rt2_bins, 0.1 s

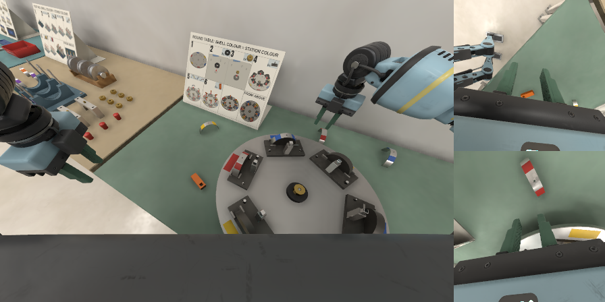R 580 -345 934, -1 -1 -100, -65 -76 1, 29. L 353 313 1008, 1 1 -100, 100 4 1, 40. Base. Head 0 54. Camera 182 0 1313, 59 0 -81, 0 -100 0

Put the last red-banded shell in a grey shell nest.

0 133 116 122 128 127 145 188 128 128 128 128 128 128 162 128 128 128 128 128
